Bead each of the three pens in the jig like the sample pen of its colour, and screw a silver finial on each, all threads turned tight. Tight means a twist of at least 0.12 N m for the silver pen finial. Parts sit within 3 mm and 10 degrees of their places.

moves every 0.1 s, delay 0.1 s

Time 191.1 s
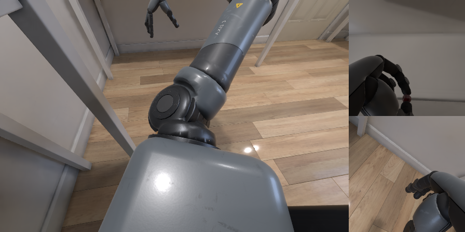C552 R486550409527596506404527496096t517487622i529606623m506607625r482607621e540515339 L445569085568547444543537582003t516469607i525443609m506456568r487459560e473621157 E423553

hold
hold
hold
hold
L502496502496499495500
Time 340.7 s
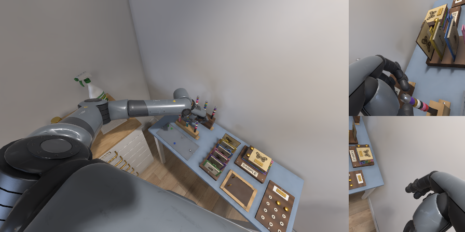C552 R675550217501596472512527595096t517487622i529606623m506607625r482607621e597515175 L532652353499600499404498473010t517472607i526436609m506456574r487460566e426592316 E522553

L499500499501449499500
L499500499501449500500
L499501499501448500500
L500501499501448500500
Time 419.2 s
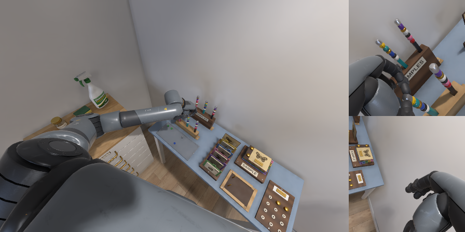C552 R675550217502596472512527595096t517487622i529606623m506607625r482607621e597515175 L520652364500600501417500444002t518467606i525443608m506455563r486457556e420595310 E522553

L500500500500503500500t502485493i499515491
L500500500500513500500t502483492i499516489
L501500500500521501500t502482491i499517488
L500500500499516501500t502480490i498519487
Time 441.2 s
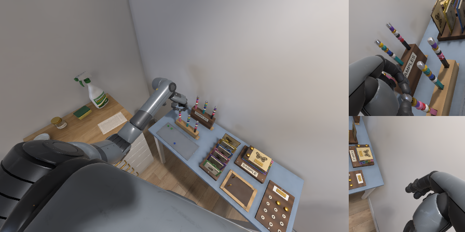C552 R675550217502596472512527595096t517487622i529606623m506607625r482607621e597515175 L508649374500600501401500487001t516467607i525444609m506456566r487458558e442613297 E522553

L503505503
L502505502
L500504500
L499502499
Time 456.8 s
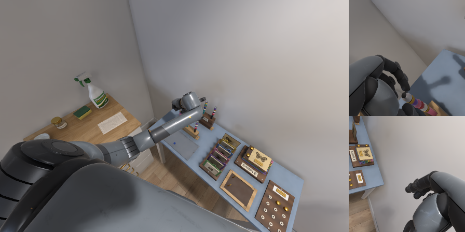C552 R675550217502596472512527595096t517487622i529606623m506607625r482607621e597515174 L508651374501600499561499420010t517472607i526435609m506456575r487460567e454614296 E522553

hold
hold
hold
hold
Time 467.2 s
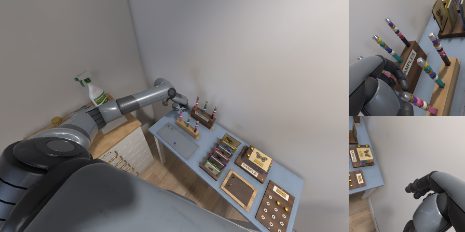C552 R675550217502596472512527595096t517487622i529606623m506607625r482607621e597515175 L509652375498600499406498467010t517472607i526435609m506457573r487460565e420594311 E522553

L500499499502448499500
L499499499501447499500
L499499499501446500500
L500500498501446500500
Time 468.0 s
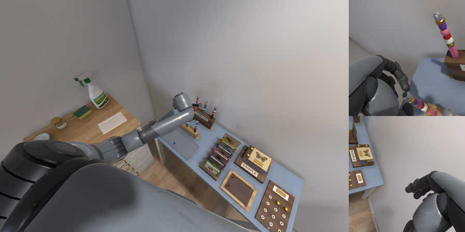C552 R675550217502596472512527595096t517487622i529606623m506607625r482607621e597515175 L508651374501600499534499406010t517472607i526435609m506456575r487460567e445615295 E522553

L500499499500464501500
L500499499500485501500
hold
hold
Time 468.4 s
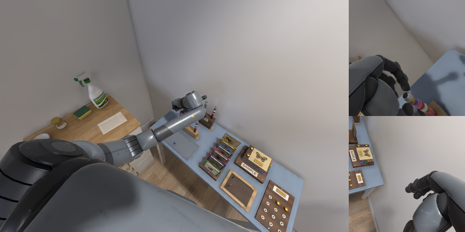C552 R675550217502596472512527595096t517487622i529606623m506607625r482607621e597515174 L508651374500600499562499422010t517472607i526435609m506456575r487460567e454614296 E522553

hold
L501500500
hold
L501500502
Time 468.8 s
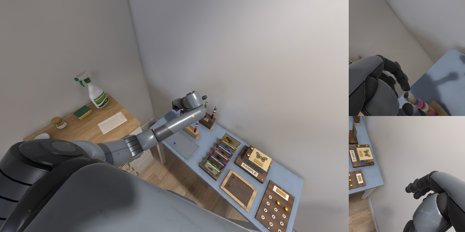C552 R675550217502596472512527595096t517487622i529606623m506607625r482607621e597515174 L508651374500600499562499422010t517472607i526435609m506456575r487460567e455614297 E522553

L501500502
hold
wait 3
Lt500496500i500505500
L499500501t500495500
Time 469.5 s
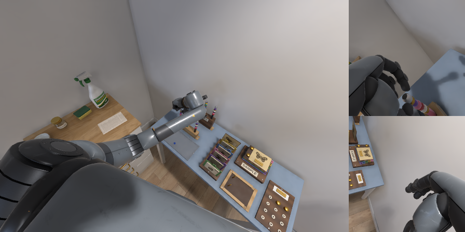C552 R675550217502596472512527595096t517487622i529606623m506607625r482607621e597515175 L508651374500600499562499422010t517472607i526436609m506456575r487460567e455614297 E522553

Li500505499
Li500505499
Li500505500
L500500500500501500500t500502499i500501499
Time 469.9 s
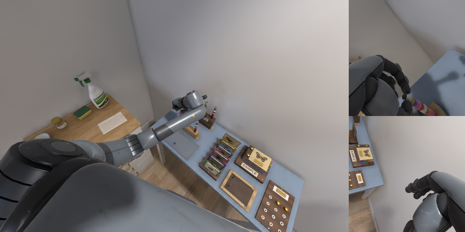C552 R675550217502596472512527595096t517487622i529606623m506607625r482607621e597515175 L508651375500600499562499422003t517468608i525442609m506456575r487460567e455614297 E522553

L498500498500507500500t501498498i500502498m500500498r500500498e488500500
L497501497500517500500t501494497i500504496m500500497r500500497
L497500499500532500500m500500497r500500497
L499500501500545500500t501493498i500506498m500500497r500500497
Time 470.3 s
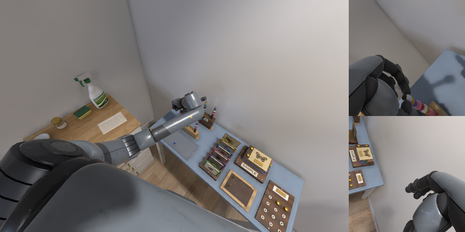C552 R675550217501596472512527595096t517487622i529606623m506607625r482607621e597515174 L508652374500600499547499412002t518468606i525443608m506456572r487460564e446614296 E522553

L500499502500551500500m500500497r500500497e450491503
L501499502500552500500m500500497r500500497
L502500502500552499500i500507497m500500497r500500497
L502500501500552499500t501493498m500500497r500500497
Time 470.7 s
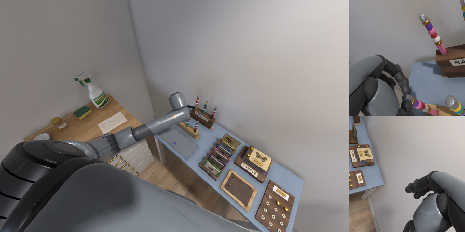C552 R675550217502596472512527596096t517487622i529606623m506607625r482607621e597515175 L508651375498600500474499403001t518467607i525443608m506456569r487460561e427608299 E522553

L502500501500552499500
L502500501499552500500m500500497r500499498
L501500501499551500500
L501501501499550500500
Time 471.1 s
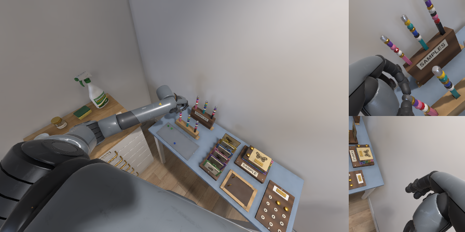C552 R675550217502596472512527596096t517487622i529606623m506607625r482607621e597515175 L509651375498600501414499449001t517467607i525443609m506456565r487459558e419594310 E522553

L501501501499550500500t501493497i499507497m500499499r500498499
L502500500499552499500
L503500498499552499500
L502500498499553500500
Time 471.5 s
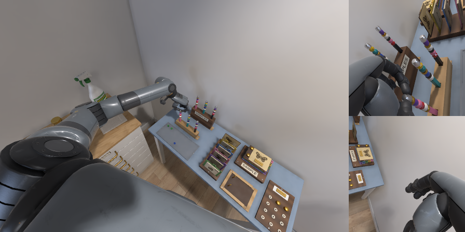C552 R675550217502596472512527595096t517487622i529606623m506607625r482607621e597515175 L509652375500600501402499522002t517467607i525443609m506455564r486457556e430587320 E522553

L502500498499553501500
L502500498499550501500
L501500498499533501500
hold
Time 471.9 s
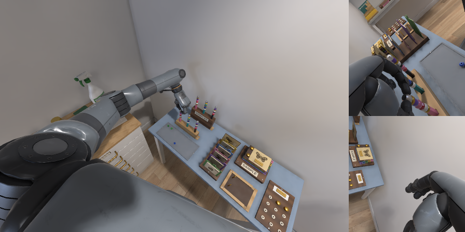C552 R675550217502596472512527595096t517487622i529606623m506607625r482607621e597515174 L510651374501600501442500582002t517467607i525443609m506455564r486457556e451581327 E522553

hold
L499499500500500500500
hold
hold
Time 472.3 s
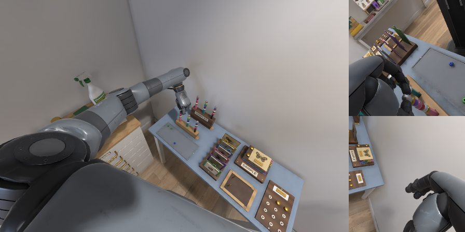C552 R675550217502596472512527595096t517487622i529606623m506607625r482607621e597515175 L510651374500600500446500584002t517467607i525443609m506455564r486457556e452581327 E522553

L501500500
hold
hold
hold
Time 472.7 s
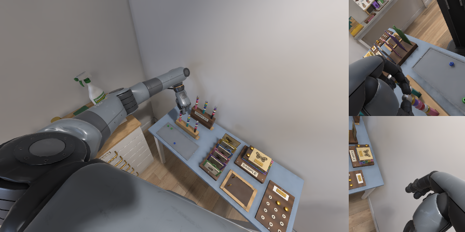C552 R675550217501596472512527595096t517487622i529606623m506607625r482607621e597515175 L510651374500600500446500584002t517467607i525443609m506455564r486457556e451581327 E522553

Lt501497499i500504498
L500500500500499500500t500501500i500500501
L501500501500497500500i500499500
L501500503500493500500t500501500i500498500
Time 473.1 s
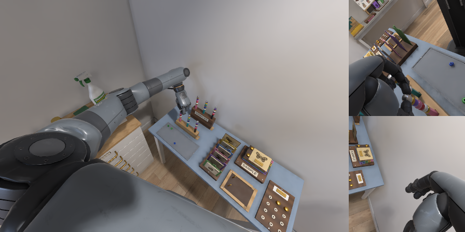C552 R675550217502596472512527595096t517487622i529606623m506607625r482607621e597515175 L510651374500600500445500584003t517468607i525443610m506455564r486457556e451581327 E522553

L500501503500476500500t500502500i500497500
L498501502500458500500t500503500i500496500
L496500501500448500500t500504500i500494500m500501504r500502504e440513482
L497499500501446499500t500502500m500500506r500503506
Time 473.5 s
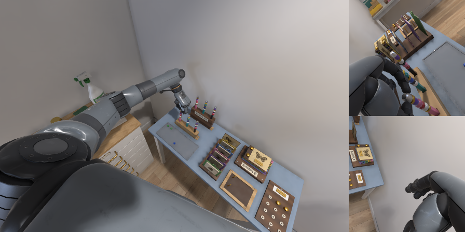C552 R675550217501596472512527595096t517487622i529606623m506607625r482607621e597515174 L510652375499600500415499552008t517471607i525439610m506455564r486457557e434586322 E522553

L498499499501448499500m500500506r500502507
L499499499500449499500t501500500m500500506r500500506e466518472
L500500499500450499500i500500499m500501505e478526469
L500500499501451499500r500500502
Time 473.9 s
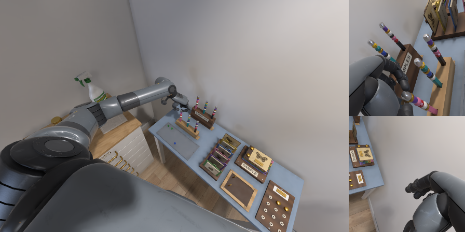C552 R675550217502596472512527595096t517487622i529606623m506607625r482607621e597515175 L509652375498600499403498477011t517472607i526435609m506456572r487460565e420593311 E522553

L500499499501450499500r500500501
L500499498501448499500m500500501
L499500498501446500500
L500500498501446500500
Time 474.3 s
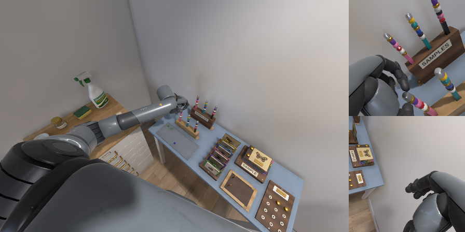C552 R675550217502596472512527595096t517487622i529606623m506607625r482607621e598515175 L509651375499600499445499417010t518472607i526435609m506456574r487460566e424606300 E522553

L500500499501446500500
L500500500501447501500
L501500500501462501500
L501500499501483501500
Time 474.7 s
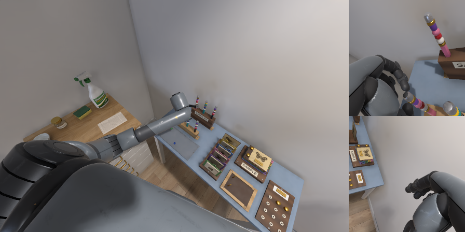C552 R675550217502596472512527595096t517487622i529606623m506607625r482607621e597515175 L508651374501600499518499402010t518472607i526435609m506456575r487460566e441614296 E522553

hold
hold
hold
hold
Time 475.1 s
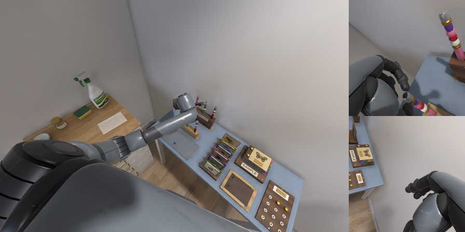C552 R675550217502596472512527595096t517487622i529606623m506607625r482607621e597515175 L508651374500600500526500403010t518472607i526435609m506456575r487460566e443614296 E522553

L501500501t500497500i500503500
L502500502t500495500i500504500
Li500505500
Li500505500
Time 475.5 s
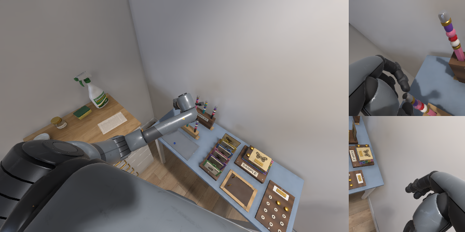C552 R675550217502596472512527595096t517487622i529606623m506607625r482607621e597515175 L509651375500600500526500403005t518469607i525439609m506456575r487460566e443614296 E522553

Li500505500
Lt500504500i500502500
Lt501495497i500506496m500500499r500500499
L499500500500501500500t502486493i499512492m500500497r500500497
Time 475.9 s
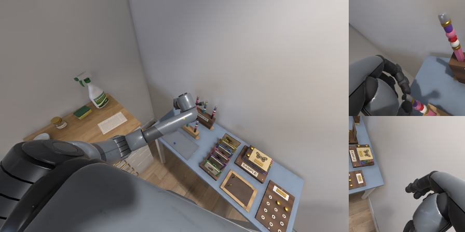C552 R675550217502596472512527595096t517487622i529606623m506607625r482607621e597515175 L509651375500600500526500403004t517470607i525443609m506456575r487460566e443614296 E522553

L497500500500508500500t503480490i499516489
L496500499500517500500m500500497r500500497
L497501500499531500500t503484493i499515492m500500497r500500497
L499501501499544500500t503488495i499511494m500500497r500500497e461485507
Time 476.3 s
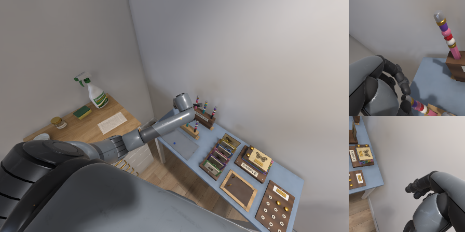C552 R675550217501596472512527595096t517487622i529606623m506607625r482607621e597515174 L508651374499600500508500400001t516467607i525443608m506456571r487459563e435613296 E522553

L501501501500551500500t503489496i499510495m500500497r500500497
L501501501500552500500t504487494i499512493m500500497r500500497
L501501501499552500500t504485493i499514491m500500497
L502501500499551500500t505483492i499515490m500500497r500499498
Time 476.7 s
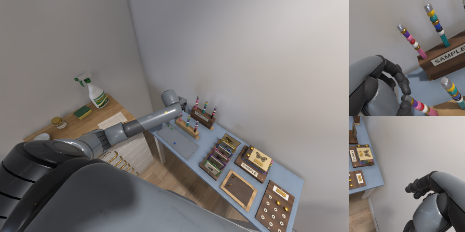C552 R675550217502596472512527596096t517487622i529606623m506607625r482607621e597515175 L509652375499600501438500422001t516467607i525443609m506456567r487459559e421602303 E522553

L501501500499550500500t505481490i499517488m500500497
L500501500499549500500t505480489i499518487m500499498r500499499
L501501500499550500500r500499499
L502501500499552500500r500499499
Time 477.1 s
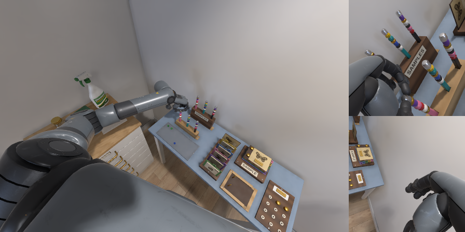C552 R675550217502596472512527596096t517487622i529606623m506607625r482607621e597515175 L509652375499600501401499484001t516467607i525443609m506455564r487458557e422589316 E522553

L502501499499552501500
L501501498499552501500
L501501498499552501500
L501501498499550501500
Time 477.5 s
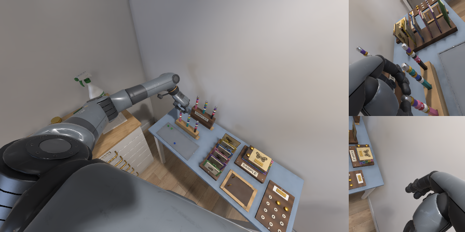C552 R675550217502596472512527595096t517487622i529606623m506607625r482607621e597515175 L510652374500600501418500558001t516467607i525443608m506455564r486457556e441584325 E522553

L501500498499533501500
L500500499500513501500
hold
Lt506482491i499516489
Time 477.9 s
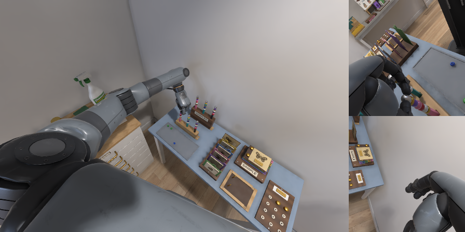C552 R675550217501596472512527595096t517487622i529606623m506607625r482607621e597515174 L510652374501600500446500584001t516467607i525443609m506455564r486457556e451581327 E522553

Lt505486493i499514492m500500499
Lt504490495i499510494r500499499
Lt504492496i499509495
hold
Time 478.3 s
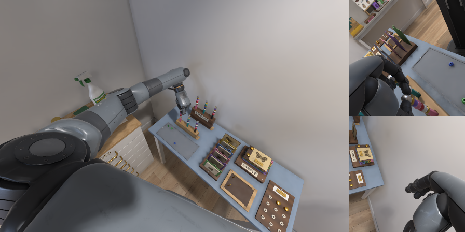C552 R675550217502596472512527595096t517487622i529606623m506607625r482607621e597515175 L510652374500600500446500584001t516467607i525443609m506455563r486457556e452581327 E522553

Lr500500501
hold
hold
hold
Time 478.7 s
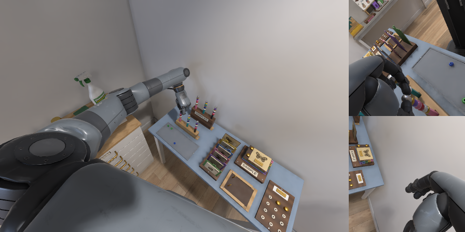C552 R675550217502596472512527595096t517487622i529606623m506607625r482607621e597515175 L510652374500600500446500584002t517467607i525443609m506455563r486457556e452581327 E522553

L500501500500499500500t501495498i499505497
L500501501500498500500t500499500i500501500
L499501502500498500500t500501500i500499500
L498501504500494500500t500502500i500498500
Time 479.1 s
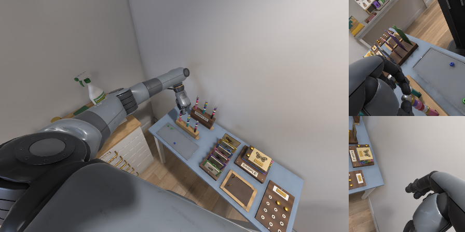C552 R675550217502596472512527595096t517487622i529606623m506607625r482607621e597515175 L510652374500600500445500583003t517468607i525443609m506455563r486457556e451581327 E522553

L498501503500476500500t500502500i500498500
L498500502501457500500t500503500i500497500
L497499501501448500500t501504500i501494500m500501504r500502503
L497498500500447499500t500502500m500500506r500501505
